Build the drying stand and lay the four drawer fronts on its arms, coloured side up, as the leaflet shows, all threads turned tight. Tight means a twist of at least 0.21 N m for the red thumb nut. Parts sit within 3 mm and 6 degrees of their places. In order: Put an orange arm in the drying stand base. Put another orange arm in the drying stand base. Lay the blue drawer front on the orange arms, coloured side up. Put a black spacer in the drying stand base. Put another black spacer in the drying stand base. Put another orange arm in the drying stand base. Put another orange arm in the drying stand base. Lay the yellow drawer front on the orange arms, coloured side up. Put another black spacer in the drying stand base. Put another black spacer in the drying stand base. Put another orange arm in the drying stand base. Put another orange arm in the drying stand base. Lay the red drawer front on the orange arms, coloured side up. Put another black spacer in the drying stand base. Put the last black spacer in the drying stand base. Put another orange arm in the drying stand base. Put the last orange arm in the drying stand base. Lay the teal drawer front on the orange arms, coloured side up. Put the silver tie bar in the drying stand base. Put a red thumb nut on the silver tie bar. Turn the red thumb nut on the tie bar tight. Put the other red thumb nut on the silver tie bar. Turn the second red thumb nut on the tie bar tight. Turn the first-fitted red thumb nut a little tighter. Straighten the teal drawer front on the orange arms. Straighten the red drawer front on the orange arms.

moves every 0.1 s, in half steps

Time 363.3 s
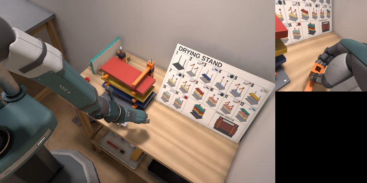C553 R498692361507593535599499483019t516530624i523564625m506564625e424567333

R408460562501480502500m499486494
R408460562500478500500t502527489
R408460564500476500500
R410460569501476502500t502526490
R414458577501474502500
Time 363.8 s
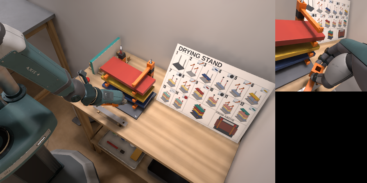C553 R473680377499593536600500504019t516530624i523564625m506564625e406558333

R423458583501472502500
R431458590499472502500t502525491i499487496m500487495
R440458597501472502500
R448458603502472501500
R458458611502472501500
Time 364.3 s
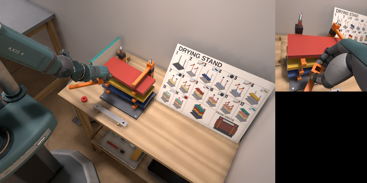C553 R457670400490593534596500528019t516530624i523564625m507564625e393555332

R467460615500474500500
R476462616502478501500t501524491i499488496m499488495
R479462617502480501500
R482464616502482501500
R484464616500482500500i498489496
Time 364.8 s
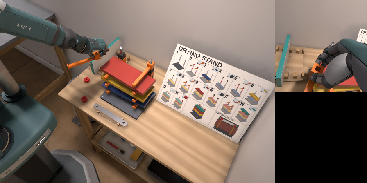C553 R452660428484593532589500546019t516530624i524564625m507564625e395557340

R484464616500484500500t501523491
R484462614502484501500
R484462614502486501500t502524491
R485464612502486501500
R484466608502488501500
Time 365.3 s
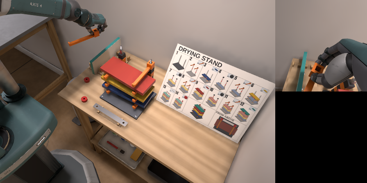C553 R449651457479594529582500557019t516530624i523564625m507564625e398562353

R486466602502488501500
R488470588502490501500
R490476574502492501500
R492484546
R496492520t501516495i499492498m499492497
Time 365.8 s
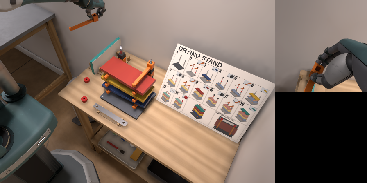C553 R447645475477593528578501562019t516530624i523564625m507564625e401569365

hold
hold
R498500499
B503500500
Rt501518494i499491497 B511500500
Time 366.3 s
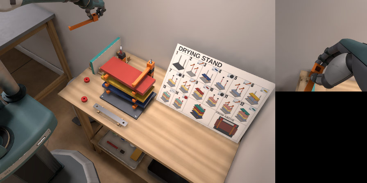C553 R446645475478593528578500562020t516529624i523564625m506564625e401569365

B522500500
Rt501519494m500491496 B533500500
B542500500
B550500500
B557500501
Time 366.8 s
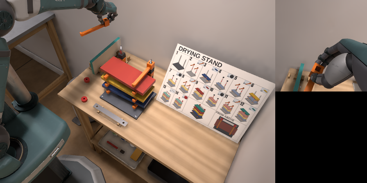C553 R463645464478593528578500562020t516529624i523564625m507564625e416569354

B563500501
B568500501
B571500500
B572500500
B571500500
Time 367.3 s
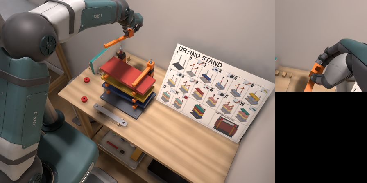C553 R493645443477593528578500562020t516529624i523564625m507564625e444569335

B569500500
B566500501
B560500501
B554500501
B546500500
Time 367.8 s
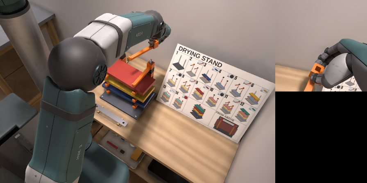C553 R516645427477593528578500562020t516529624i523564625m507564625e471569316

B537500500
B527500500
B517500500
B507500502
B501500511
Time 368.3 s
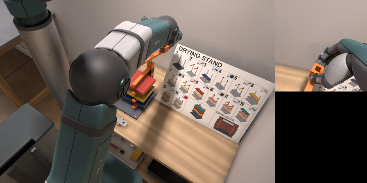C553 R526645420477593528578500563020t516529624i523564625m507564625e482569309

B499500528
R497500501 B500500546
B500500559
R497500501 B500500566
B500500565
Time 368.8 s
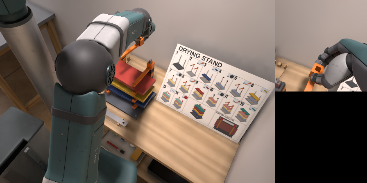C553 R501645431473593524567500574020t516529624i523564625m507564625e475569314

B500500557
B500500544
R501498498 B500500526
R501498498
R504498498
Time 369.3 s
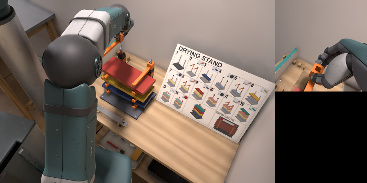C553 R479645437470593520556500583020t516529624i523564625m507564625e469569317

hold
hold
hold
hold
R501512498499498497500
R499522497499496497500
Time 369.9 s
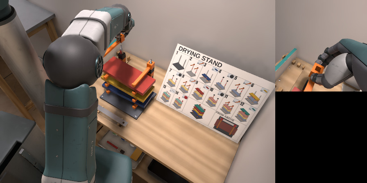C553 R480646436471593520556500583020t516529624i523564625m507564625e470569317

R499528497
R501524498
R501522498
R500522500
R500524500
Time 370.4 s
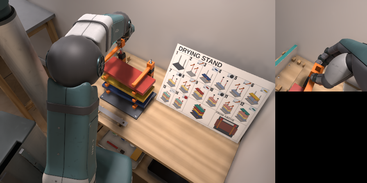C553 R480652436471594520555500583020t516529624i523564625m507564625e470570319

R500526500
R500528500
R498530499
R500528500
R501526498t502519494i499490497m499492498
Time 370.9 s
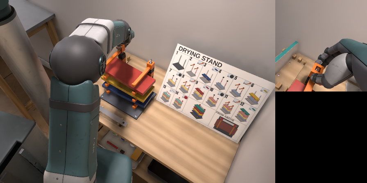C553 R480659436471594519555500583020t516529624i523564625m507564625e470572322

R501524498
R500520500
R500512500
hold
hold
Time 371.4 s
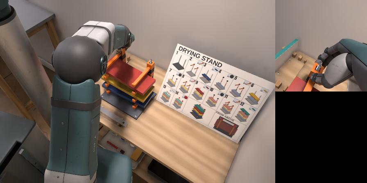C553 R480663436471594520555499583020t517529624i523564625m506564626e470573323

Rt500510497i499495498m500496498
Rt499500500i499500500m500499500
Rt500498500i500502500m500502500
Rt500496500i500504500m500504500
Rt500490500i501511500m500513500
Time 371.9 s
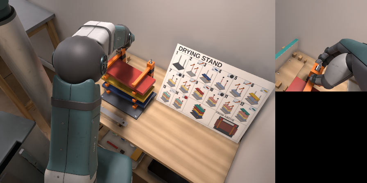C553 R480663436471594520555500583025t517526624i523566625m506566626e470573323

Rt499487500i501511500
Rt498488500
Rt498491500
hold
hold
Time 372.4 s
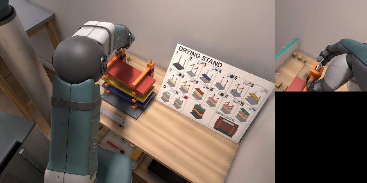C553 R480663436471594519555500583051t515512624i524577625m506578626e470573323

R502492497t499500500
R506480494500500500500t499501500
R510466492t500504500
R514456493499500497500t500505500
R519452501499492490500
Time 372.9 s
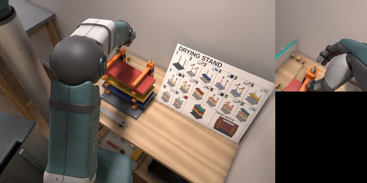C553 R482659435472594519555499583049t515513624i524577625m506578626e471571320

R525454512497480479500t500502500
R528462526497468469500
R530470535495458461500
R528474538496454456500
R528474538496454456500
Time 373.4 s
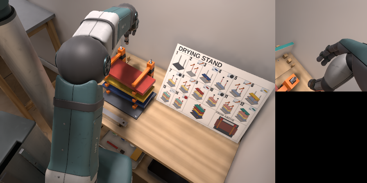C553 R490648441495599511527490596047t515516624i524577625m506578626e472574323

R525478534496458459500
R520482528496464466500
R514488519498476477500
hold
R502500501499498497500
